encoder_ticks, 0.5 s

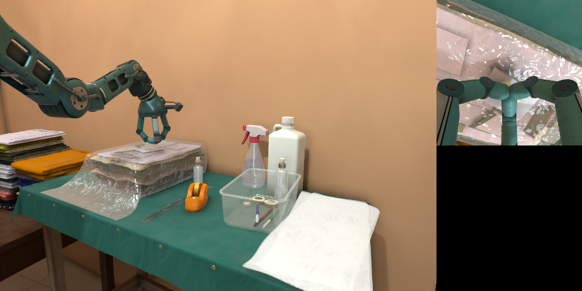R joints -14 47 63 -16 -71 -160, 676 109 139, 4 -3 -100, -99 13 -4, 0, tips 0 -8 137, 7 4 137, -7 4 138. Torso joints 628. Camera -76 -643 351, 81 54 -21, 55 -83 0
1893,2586,2769,1864,1237,233,0,0,-8,137,7,4,137,-7,4,138,628

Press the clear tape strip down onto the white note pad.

1899,2592,2740,1865,1262,234,0,0,-5,135,2,1,134,-2,1,134,628
